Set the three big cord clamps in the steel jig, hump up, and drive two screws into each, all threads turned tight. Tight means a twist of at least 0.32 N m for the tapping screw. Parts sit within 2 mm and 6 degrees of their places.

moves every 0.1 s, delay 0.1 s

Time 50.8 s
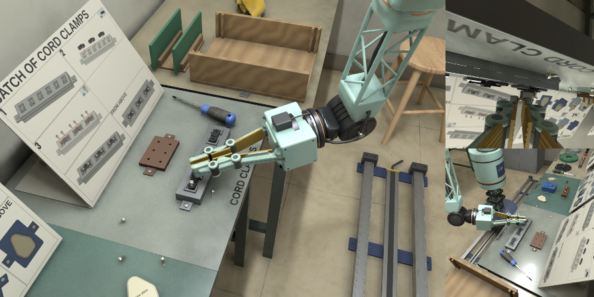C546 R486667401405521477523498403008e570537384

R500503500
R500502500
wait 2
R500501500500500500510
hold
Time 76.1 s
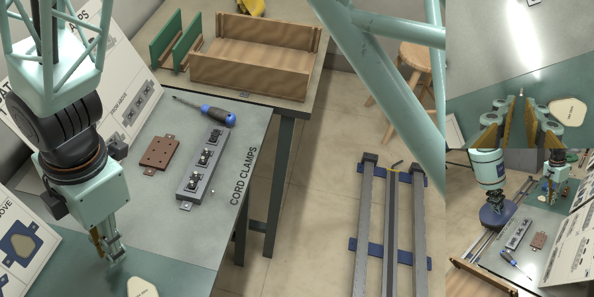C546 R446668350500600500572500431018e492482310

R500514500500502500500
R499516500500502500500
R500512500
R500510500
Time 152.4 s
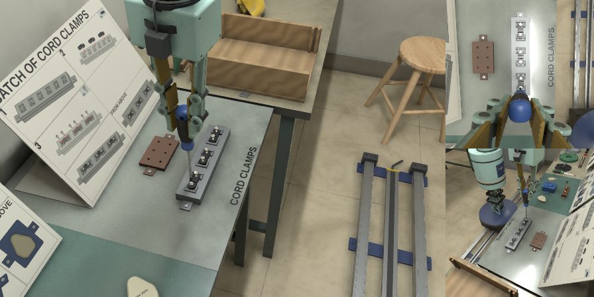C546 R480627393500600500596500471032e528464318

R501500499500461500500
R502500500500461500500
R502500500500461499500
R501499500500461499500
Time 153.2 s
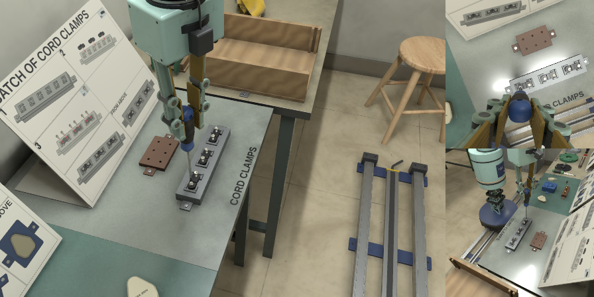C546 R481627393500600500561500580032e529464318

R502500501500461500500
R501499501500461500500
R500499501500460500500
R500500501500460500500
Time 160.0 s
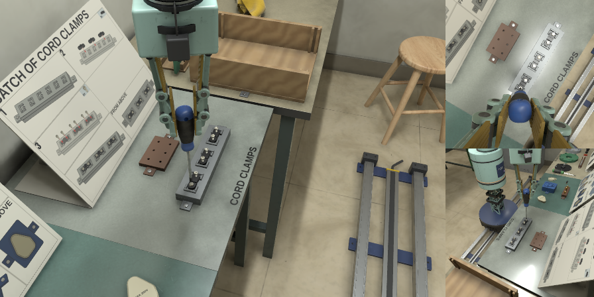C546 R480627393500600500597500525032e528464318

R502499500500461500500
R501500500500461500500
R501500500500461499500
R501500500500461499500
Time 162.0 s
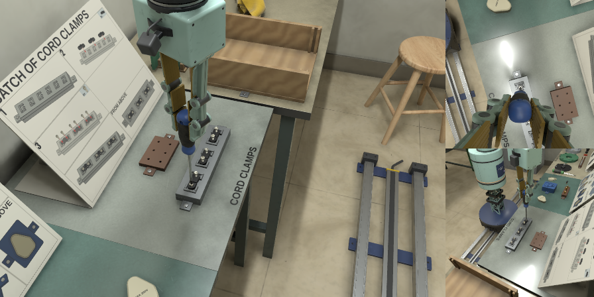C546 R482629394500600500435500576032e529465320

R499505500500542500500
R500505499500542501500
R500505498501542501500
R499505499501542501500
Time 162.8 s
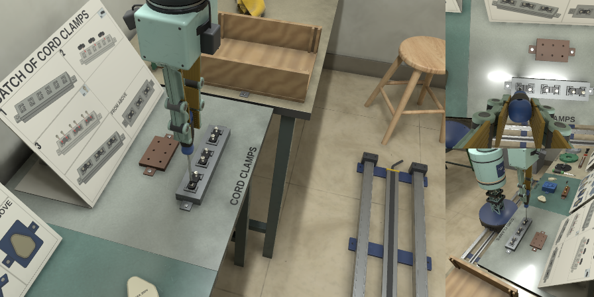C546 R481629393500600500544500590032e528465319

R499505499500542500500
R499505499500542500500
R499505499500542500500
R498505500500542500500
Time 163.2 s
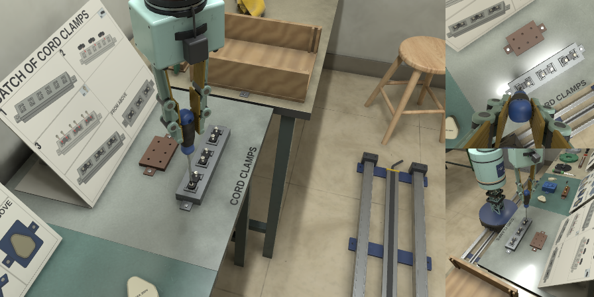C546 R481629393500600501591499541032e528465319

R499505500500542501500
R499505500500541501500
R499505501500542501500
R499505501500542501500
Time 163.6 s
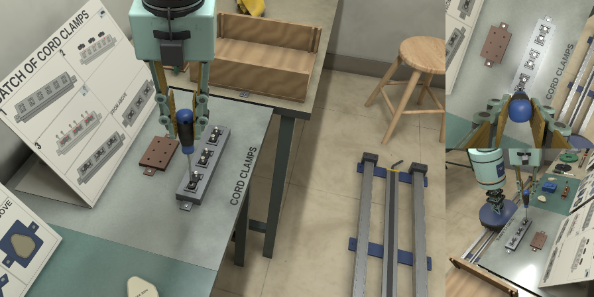C546 R480629393501600501598499480032e527465319

R499505501500542501500
R499505501500542501500
R499505501500542501500
R499505502500542501500
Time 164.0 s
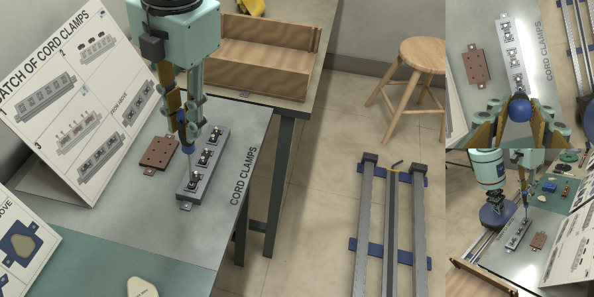C546 R480629393501600500568499427032e527466320

R500505502500542501500
R500505501501539501500
R500505500501525501500
hold
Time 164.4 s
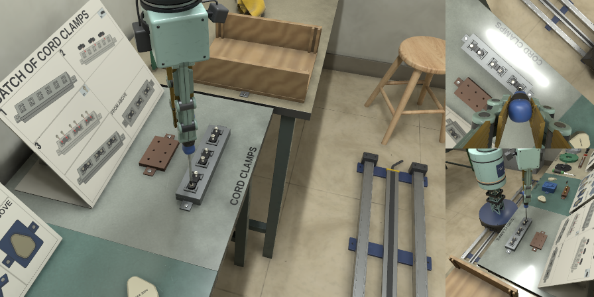C546 R480629394501600500518500402032e527466320

hold
hold
R500505501501505501500
R500505501501509501500
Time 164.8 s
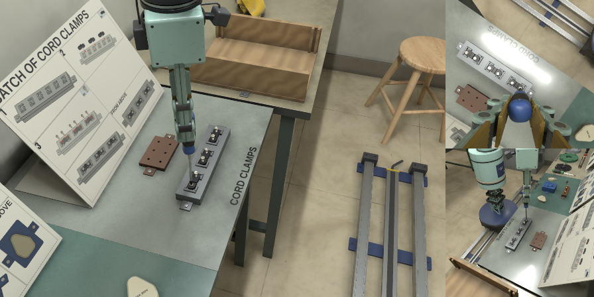C546 R480629394501600500515500401032e527466320

hold
R500505500501503501500
hold
hold
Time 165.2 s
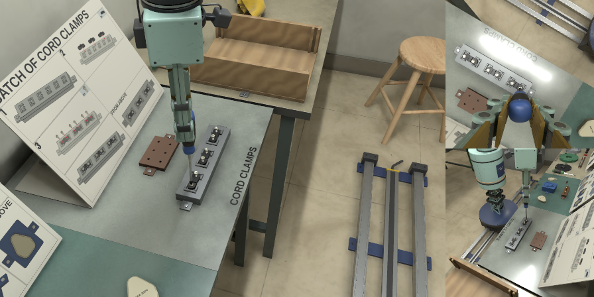C546 R480629394501600500508500400032e527466320

R500505501501505501500
R500505501501508501500
R500505501501507501500
hold
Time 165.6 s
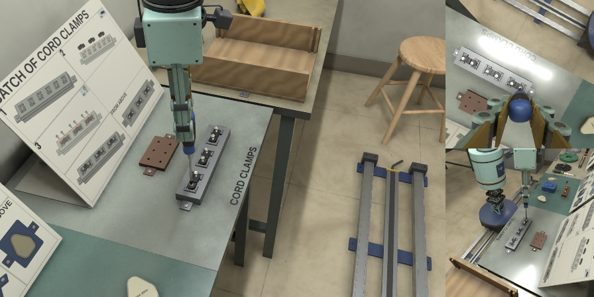C546 R480629394500600500503500400032e527466320

hold
R500505500501505500500
R500505500501508500500
R500505500501506501500
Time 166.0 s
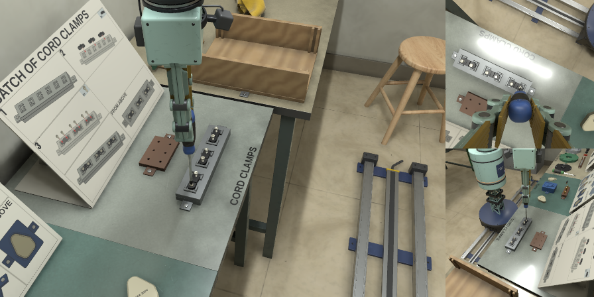C546 R480629394500600500497500400032e527466320

hold
hold
hold
R500505501501505500500
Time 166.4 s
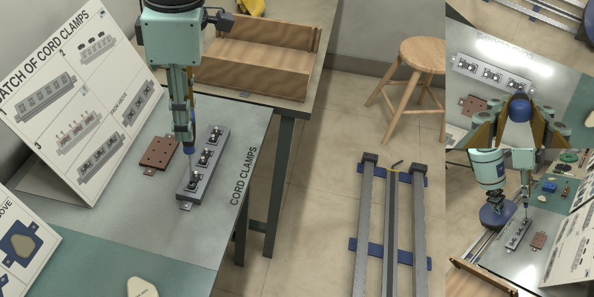C546 R480629394500600500495500400032e527466320

R500505501501509500500
hold
R500505500501503500500
hold
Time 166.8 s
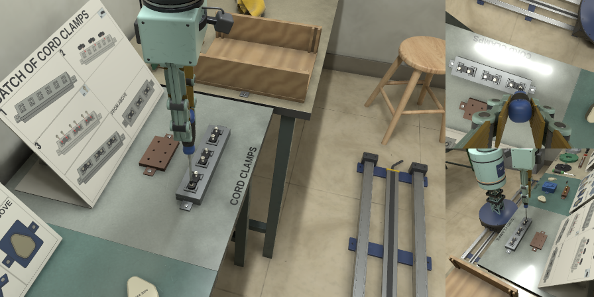C546 R480629394500600500488500401032e527466320

hold
R500505500501505500500
R500505500501508500500
R500505501501507500500
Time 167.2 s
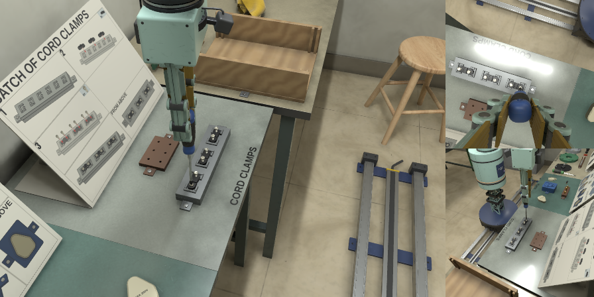C546 R480629394500600500484500401032e527466320

hold
hold
hold
R500505500501505500500
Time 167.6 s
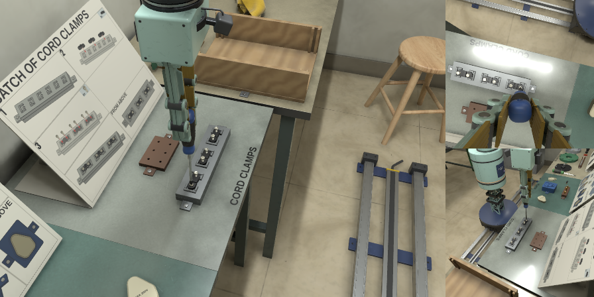C546 R480629394500600500480500402032e527466321

R500505500501508500500
R500505500501506500500
hold
hold
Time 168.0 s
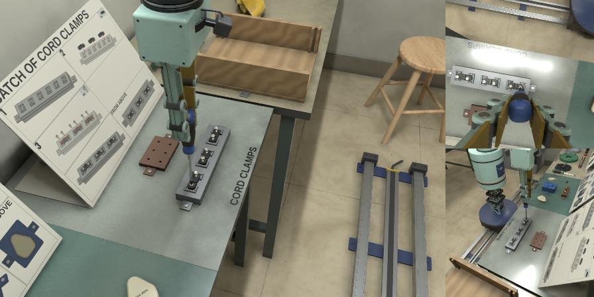C546 R480629394500600500474500403032e527466320

R501505500501506501500
R501504500501509501500
R500504500500506500500
hold
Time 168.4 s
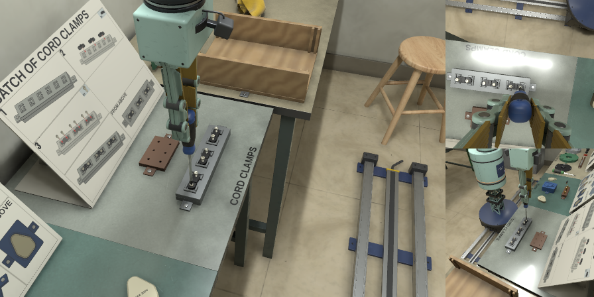C546 R480629394500600500468500405032e528466320

hold
hold
R501504500501506501500
R500504500500509500500
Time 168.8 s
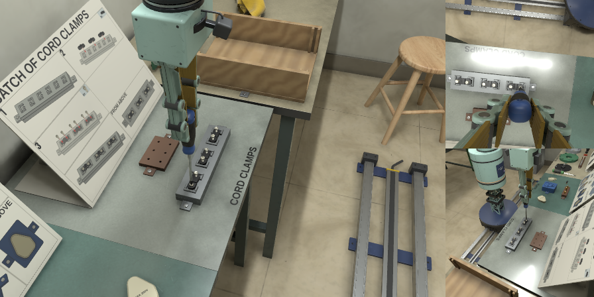C546 R480629394500600500467500406032e528466320

hold
R500505500500504500500
hold
hold
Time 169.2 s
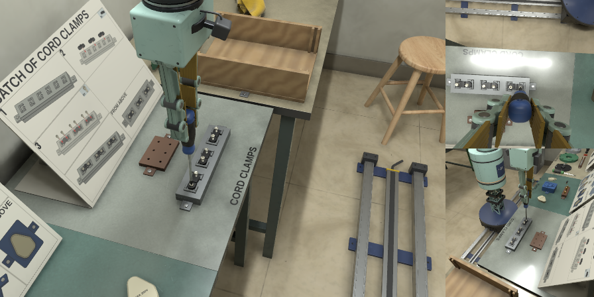C546 R480629394500600500462500407032e528466320

R499503499500495500500
R499501499500489500500
R500497499500492500500
R500493499500495500500
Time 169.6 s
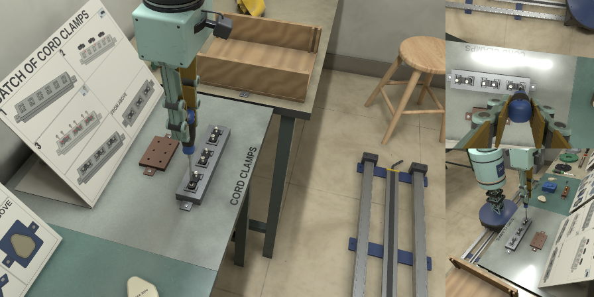C546 R480629394500600500472500404032e528466320

R500491499500483500500
R499493499500468500500
R499495499500461500500
R500496499500460500500
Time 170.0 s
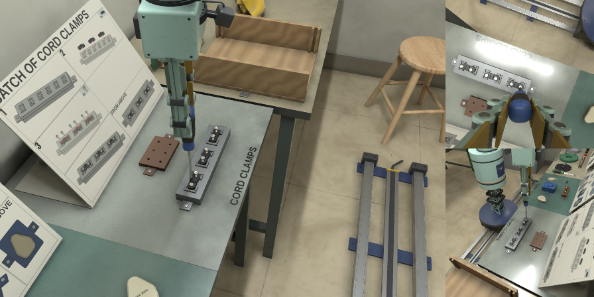C546 R480626394500600500506500400032e528464318

R500497499500461500500
R500498499500461500500
R501499500500461499500
R501500501500461499500
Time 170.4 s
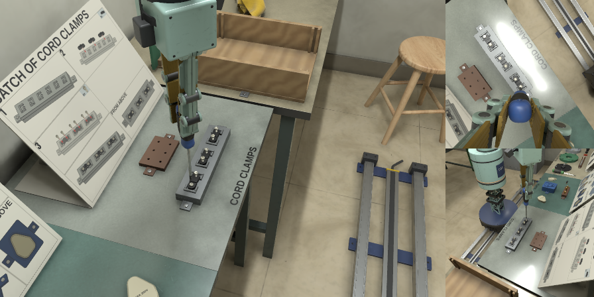C546 R480625393500600500556500417032e529464318

R501500501500461500500
R502500501500461500500
R503499502500461500500
R502500503500461500500
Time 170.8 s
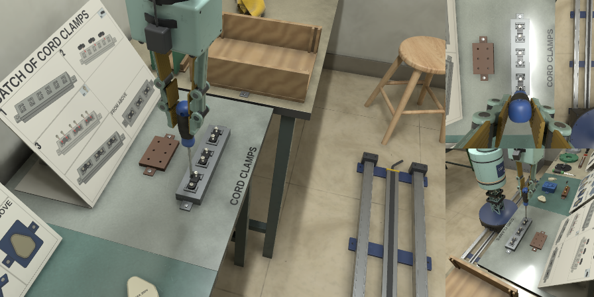C546 R480625394500600500596500471032e529464318

R503500504500461500500
R503500504500461500500
R503500504500461500500
R503500504500461499500
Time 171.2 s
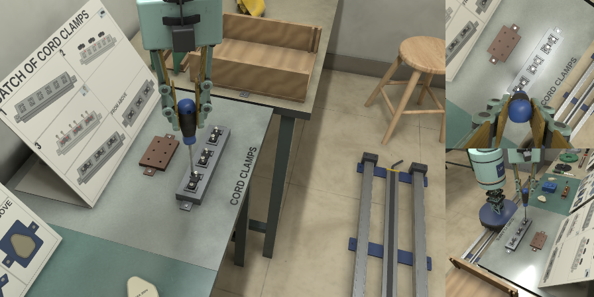C546 R482625395500600500595500530032e530464319

R503500505500461499500
R503500505500461500500
R503500505500461500500
R502500504501461500500
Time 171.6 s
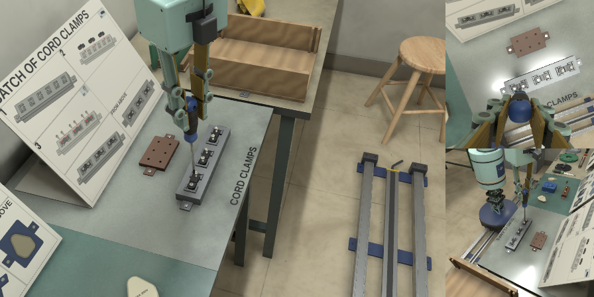C546 R483625397500600500561500579032e530465320

R501500504501461500500
R502499504500461500500
R502500504500461500500
R501500503500461500500
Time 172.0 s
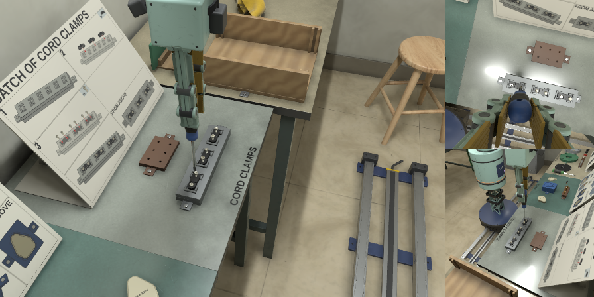C546 R484625399500600500513500599032e531465321

R500500502500461500500
R500501502500461500500
R500502502501461500500
R499502501501461500500
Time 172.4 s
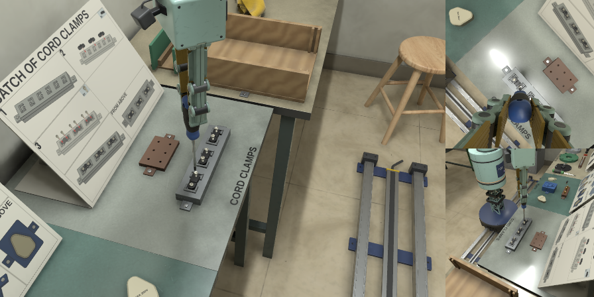C546 R484625400500600500447500585032e531466322

R499501501500461500500
R499503501500471500500
R500507500500490500500
R500507499500510500500
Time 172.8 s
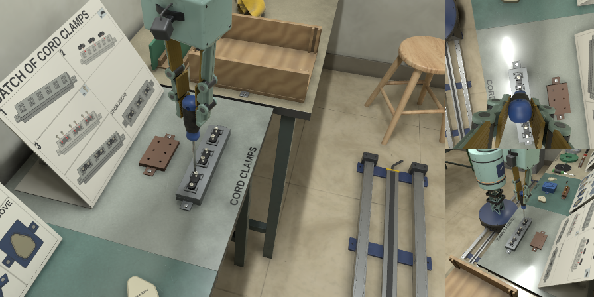C546 R484627401500600500414500551032e530467323

R501505499500527500500
R501505499500535500500
R501505499500525500500
R500505500500510500500
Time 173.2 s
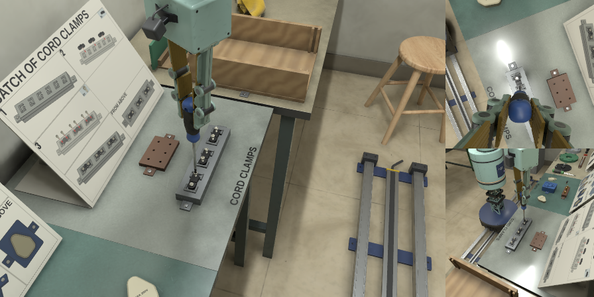C546 R484627400500600500439500579032e530466323

hold
hold
R500505499500517500500
R500505499500534500500
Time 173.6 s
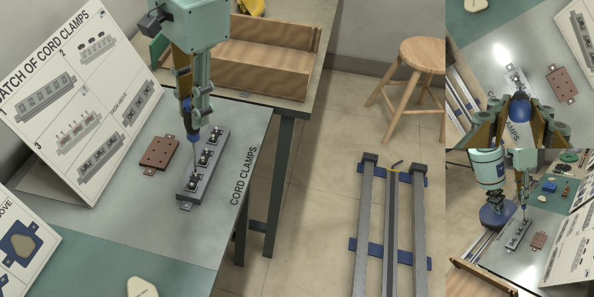C546 R484627400500600500442500581032e530467323

R500505499500532500500
R500504499500517500500
hold
R500504500
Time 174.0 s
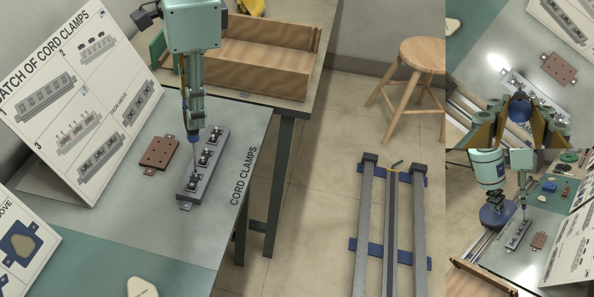C546 R484627400500600500477500597032e530466323

hold
R500504500500508500500
R500504499500524500500
R499504499500536500500
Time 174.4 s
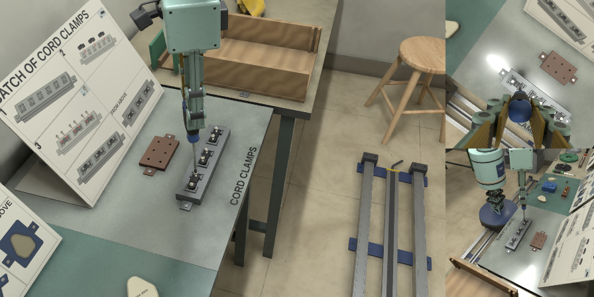C546 R484627400500600500487500599032e530466322

R499505499500540500500
R499505499500541500500
R499505499500541500500
R499505500500541500500
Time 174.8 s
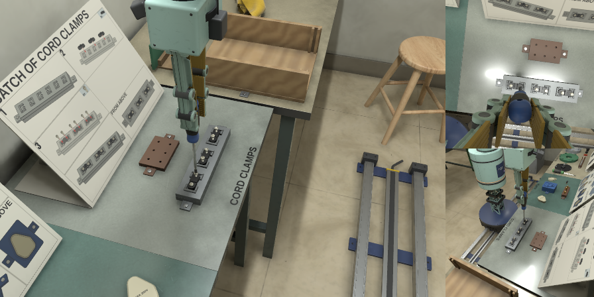C546 R484627399500600500544500590032e530466322

R499505499500541500500
R499505500500541501500
R499505500500541500500
R498505500500541500500
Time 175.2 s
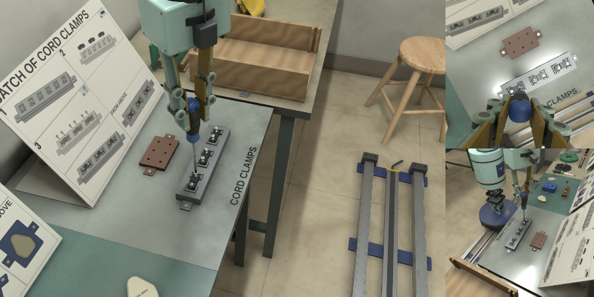C546 R483627399500600500587500549032e530466322

R498505500500541500500
R499505500500541500500
R499505501500540501500
R499505501500541501500
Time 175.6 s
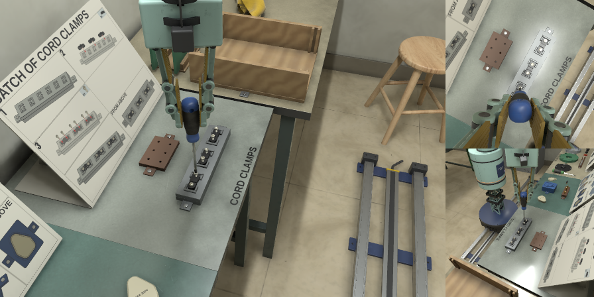C546 R482627399501600501600499490032e529466322

R499505501500542501500
R499505501500542501500
R499505501500542501500
R499505502500541501500
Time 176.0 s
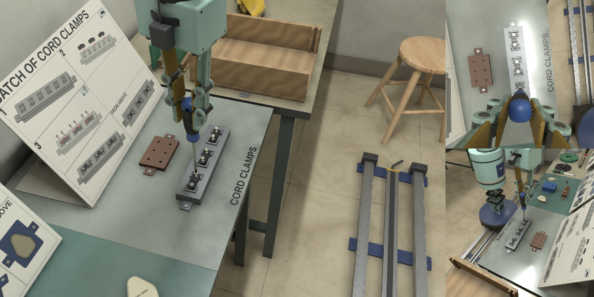C546 R482627399501600501576500435032e529467322

R500505502500541501500
R500505502500541501500
R501505501500541501500
R500505502500541501500
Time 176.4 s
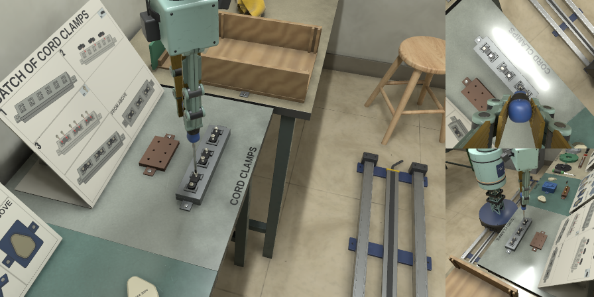C546 R482627400501600500532500405032e529467323

R501505501501542501500
R501505502500543501500
R501505501500543501500
R501505501500542501500
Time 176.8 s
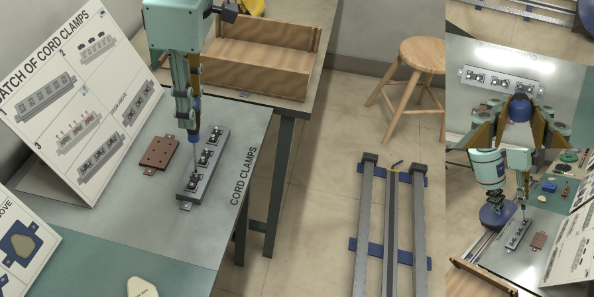C546 R482627401500600500464500407032e529467323

R500505500501530500500
R500504501500513500500
hold
R500504500
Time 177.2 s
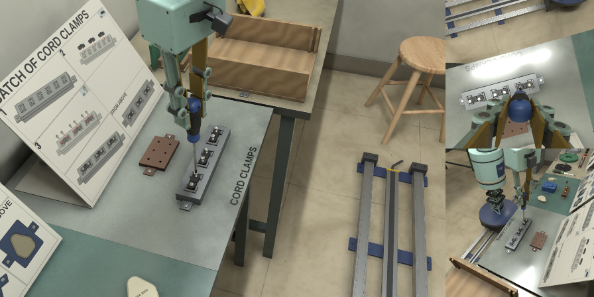C546 R482627401500600500435500424032e529468324

hold
R499500500501498500500
R500495500500491500500
R500493500500480501500
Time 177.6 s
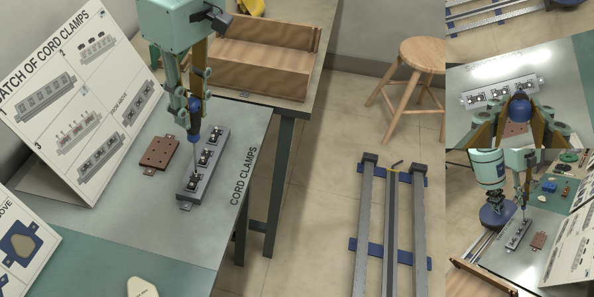C546 R482627401500600500438500422032e529467323

R500495499500467501500
R499499499500461500500
R499500499500460499500
R499500499500460499500
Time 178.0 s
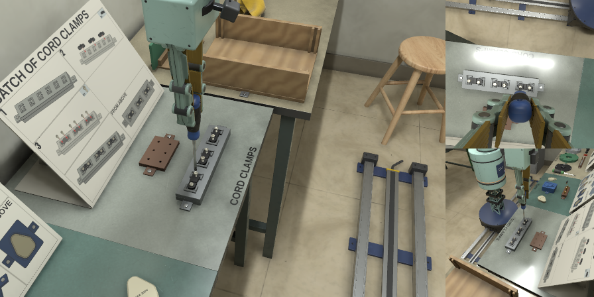C546 R482626400500600500484500401032e530466322

R500499498500460500500
R500500498500460500500
R500500499500460500500
R500500499500459500500
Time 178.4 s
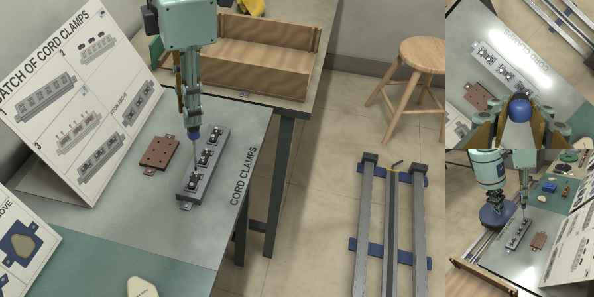C546 R482626400500600500537500407032e529466322

R501499499499459500500
R501499499500460500500
R501500499500461500500
R501500498500461500500
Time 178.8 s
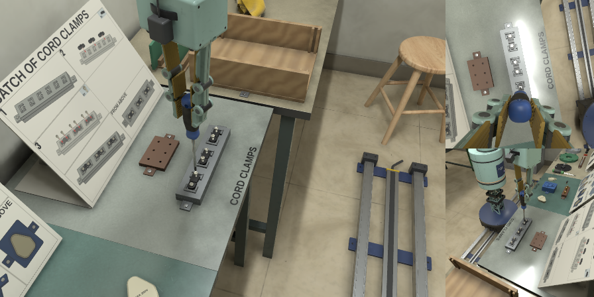C546 R482626399500600500588500453032e530466321

R501500499500461500500
R501500500500461499500
R502500500500461499500
R502500500500461500500
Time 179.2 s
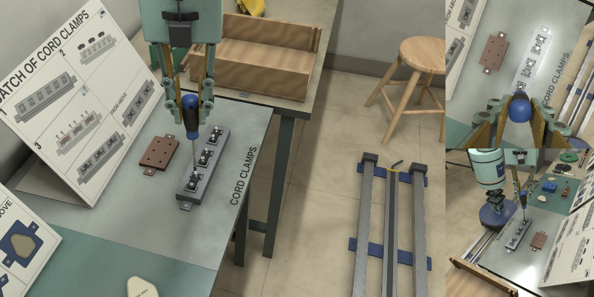C546 R483626399500600500599500512032e530466321

R502500500500461500500
R501500500500461500500
R500500500500461500500
R501499501500461500500
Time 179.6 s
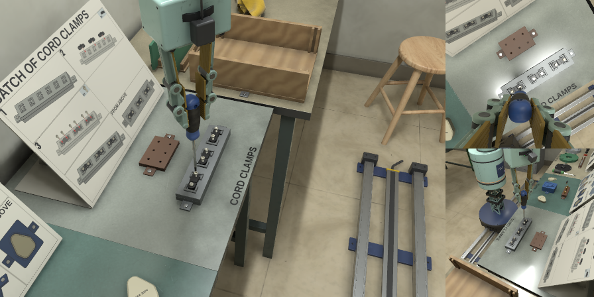C546 R483626399500600500575500566032e530465321

R501499501500461500500
R501500501500461500500
R501500501500461500500
R501500501500461500500
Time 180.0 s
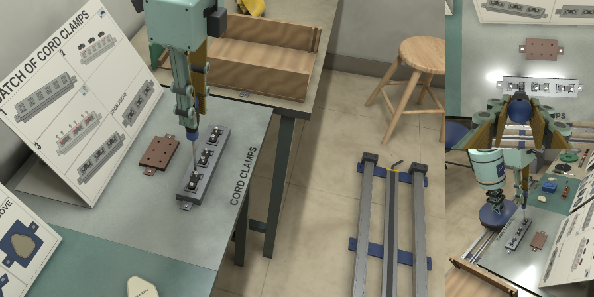C546 R484626399500600500524500597032e531465322

R500500501500461500500
R500501501501461500500
R500501502501461500500
R500501501500461500500
